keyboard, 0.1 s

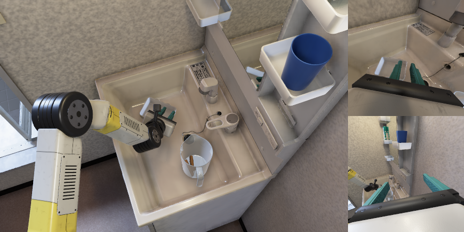R 215 630 54, 17 29 94, 97 -24 -11, 110. L -39 1140 618, 24 65 72, 90 12 -41, 27. Camera 1915, -1 88 47, 100 1 0

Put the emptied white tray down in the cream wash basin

L> a2 r17 s5
